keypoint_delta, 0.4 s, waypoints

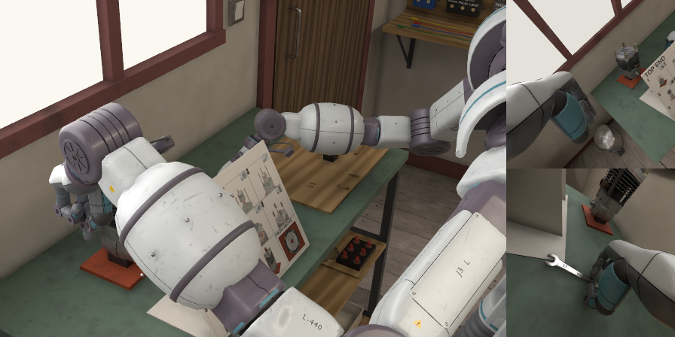R -22 1037 1527, -3 100 -2, -84 -4 -54, 7, tips 24 38 133, 27 77 136, 9 54 91. L -245 637 852, 0 100 0, 67 0 -74, 0, tips 29 -55 100, 26 -61 154, 8 -55 93. Base. Camera 1038, 2 51 86, 100 -3 0

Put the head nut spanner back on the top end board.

R503502501496501497496500497t500500500i500500500m500500501 L500500500t500500500i500501500m500500500 B500500500
